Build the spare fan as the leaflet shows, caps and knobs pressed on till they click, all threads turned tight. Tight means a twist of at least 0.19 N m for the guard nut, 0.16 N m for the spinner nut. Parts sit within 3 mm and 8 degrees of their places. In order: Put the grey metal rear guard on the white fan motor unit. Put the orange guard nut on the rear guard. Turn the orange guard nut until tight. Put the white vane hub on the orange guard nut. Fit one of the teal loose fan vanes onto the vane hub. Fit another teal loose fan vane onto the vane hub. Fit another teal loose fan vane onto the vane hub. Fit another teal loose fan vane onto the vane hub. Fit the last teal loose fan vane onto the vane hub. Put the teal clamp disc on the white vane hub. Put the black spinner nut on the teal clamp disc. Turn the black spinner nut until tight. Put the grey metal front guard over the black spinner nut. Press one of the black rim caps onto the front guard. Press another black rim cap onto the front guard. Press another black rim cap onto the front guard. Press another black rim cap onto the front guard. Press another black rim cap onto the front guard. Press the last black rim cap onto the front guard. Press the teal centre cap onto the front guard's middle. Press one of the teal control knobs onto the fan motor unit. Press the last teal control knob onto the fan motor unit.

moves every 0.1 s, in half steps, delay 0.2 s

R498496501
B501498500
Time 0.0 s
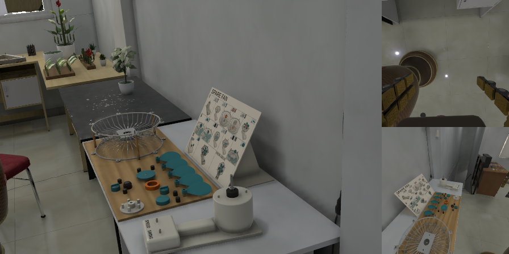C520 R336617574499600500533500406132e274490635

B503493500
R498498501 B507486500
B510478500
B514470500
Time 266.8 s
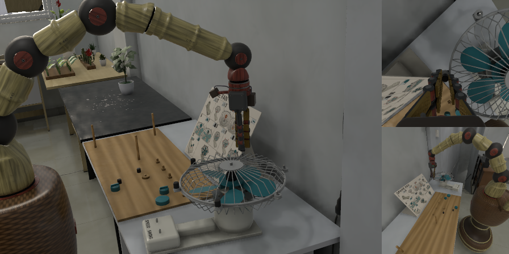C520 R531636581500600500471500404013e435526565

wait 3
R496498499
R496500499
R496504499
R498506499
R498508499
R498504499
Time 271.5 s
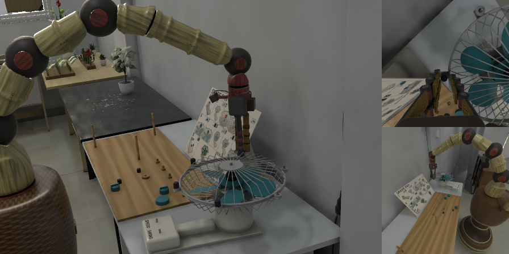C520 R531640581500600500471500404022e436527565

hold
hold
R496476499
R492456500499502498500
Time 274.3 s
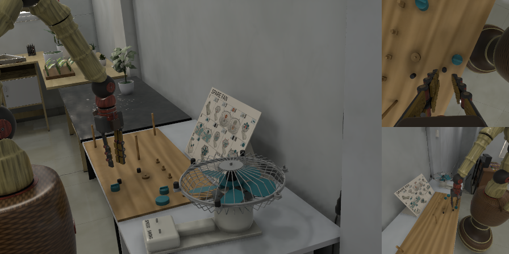C520 R419664628501600499428500431029e382506587

R498528499
R500508500
hold
hold
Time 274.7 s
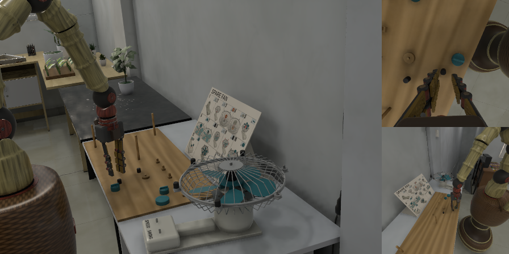C520 R418671629500600500427500432029e385509590

hold
hold
R501498498
hold
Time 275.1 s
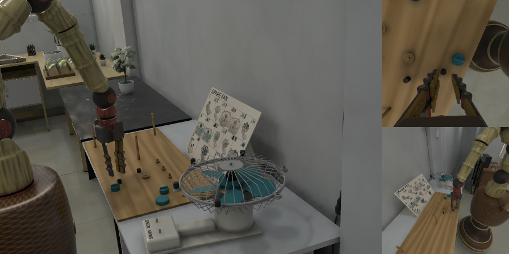C520 R418671629500600500427500432029e385509590

hold
hold
R503512497
R507528496
R505538495
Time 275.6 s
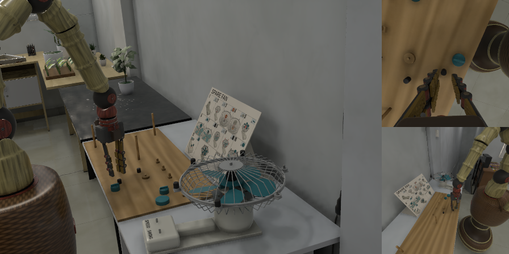C520 R419672629500600500427500432029e386510591

R503534497
R499520498
hold
hold
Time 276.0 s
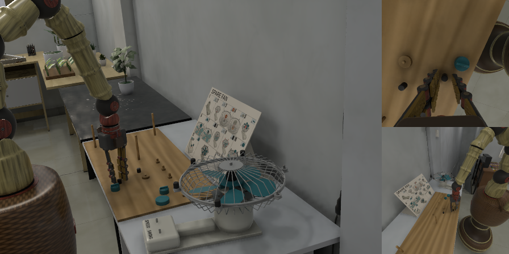C520 R420679628500600500427500432029e390515595

R499496496500500500471
hold
hold
hold
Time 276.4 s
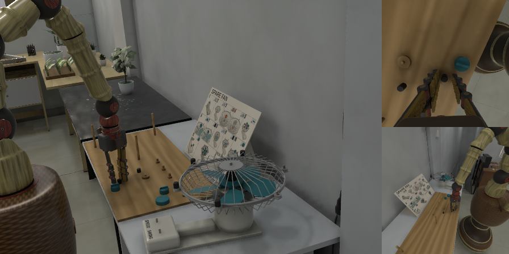C520 R420679628500600500427500432029e390515595

hold
hold
hold
hold
